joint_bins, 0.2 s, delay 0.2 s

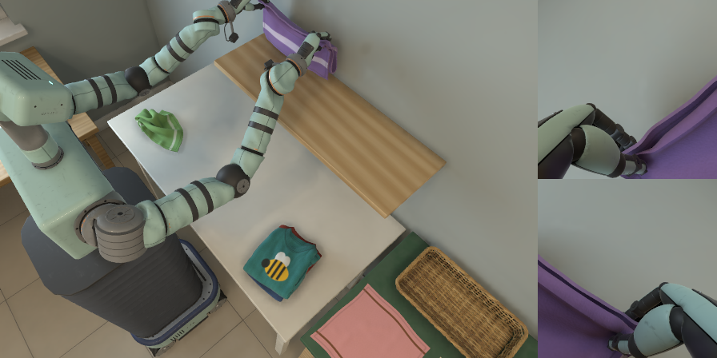R joints 70 14 -11 61 -5 -35 49, 764 -110 567, 88 10 -46, 47 0 88, 4, tips 14 28 106, 20 45 106, 3 45 107. L joints 66 16 -7 66 4 -36 40, 757 143 567, 88 -11 -47, -47 1 -88, 4, tips 12 -26 107, 18 -43 106, 3 -43 107. Torso joints 366. Base. Camera 81 -681 1276, 33 39 -86, 77 -64 0

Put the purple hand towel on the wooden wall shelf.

124 127 128 131 130 125 128 0 128 128 128 128 128 128 128 128 128 125 127 128 131 130 124 128 0 128 128 128 128 128 128 128 128 128 128 128 128 128
